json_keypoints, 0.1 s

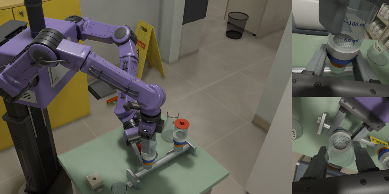R 582 -239 174, 1 0 -100, 7 100 0, 52. L 579 -235 97, 64 -70 -31, -73 -68 0, 52. Base. Camera 744 -953 955, -19 76 -62, 96 28 4
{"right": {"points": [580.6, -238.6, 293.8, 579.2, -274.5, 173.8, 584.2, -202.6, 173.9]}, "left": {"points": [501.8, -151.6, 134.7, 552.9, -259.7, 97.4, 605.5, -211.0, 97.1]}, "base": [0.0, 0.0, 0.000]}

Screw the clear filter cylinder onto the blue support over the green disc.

{"right": {"points": [581.8, -238.7, 291.7, 580.0, -280.1, 171.6, 585.7, -197.2, 171.7]}, "left": {"points": [503.6, -152.7, 130.5, 557.4, -257.5, 91.7, 603.3, -215.1, 91.2]}}
